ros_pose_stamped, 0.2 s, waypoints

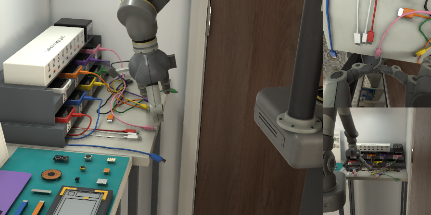R 217 399 894, 2 -21 -98, 99 -11 4, 18, tips 0 -22 158, 30 122 159, 0 19 160, -30 122 159. Base. Camera -944 607 1415, 90 -17 -39, -17 -99 4
pose: {position: {x: 0.2170, y: 0.3991, z: 0.8940}, orientation: {x: 0.743, y: 0.661, z: -0.062, w: 0.085}}
gripper: {position: 0.0179}
thumb: {thumb_x: 0.0000, thumb_y: -0.0221, thumb_z: 0.1582}
index: {index_x: 0.0303, index_y: 0.1223, index_z: 0.1592}
middle: {middle_x: 0.0000, middle_y: 0.0191, middle_z: 0.1602}
ring: {ring_x: -0.0303, ring_y: 0.1219, ring_z: 0.1595}
base: {forward: 0.0000, left: 0.0000, turn_left: 0.000}

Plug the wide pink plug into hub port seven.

pose: {position: {x: 0.2225, y: 0.4161, z: 0.8838}, orientation: {x: 0.740, y: 0.664, z: -0.061, w: 0.086}}
gripper: {position: 0.0178}
thumb: {thumb_x: 0.0000, thumb_y: -0.0212, thumb_z: 0.1585}
index: {index_x: 0.0303, index_y: 0.1249, index_z: 0.1568}
middle: {middle_x: 0.0000, middle_y: 0.0192, middle_z: 0.1598}
ring: {ring_x: -0.0303, ring_y: 0.1251, ring_z: 0.1564}
base: {forward: 0.0000, left: 0.0002, turn_left: 0.000}
